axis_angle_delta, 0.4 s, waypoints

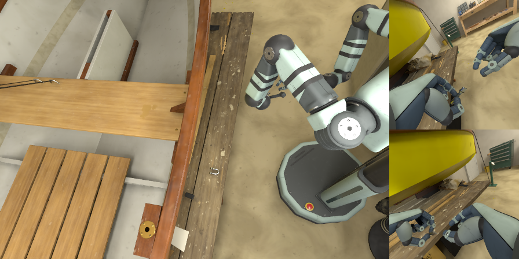R 420 66 880, 26 88 -39, 93 -34 -13, 5, tips 13 27 105, 13 52 106, 5 37 62, -8 34 55. L 439 137 847, -8 -32 -94, -97 26 0, 0, tips 15 -30 90, 16 -44 91, 6 -37 53, -9 -36 47. Camera 6 592 1917, 43 -8 -90, -55 -81 -19

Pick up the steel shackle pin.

right position: 0.2 1.0 -0.1; rotation: -0.31 -0.91 0.27 8.1; gripper: 0.5; thumb: 0.0 0.0 0.0; index: 0.0 0.0 0.0; middle: 0.0 0.0 0.0; ring: -0.1 0.0 0.0
left position: 0.0 0.0 0.0; thumb: 0.1 -0.4 -0.2; index: 0.1 0.4 -0.2; middle: 0.0 0.0 0.0; ring: 0.0 0.0 0.0
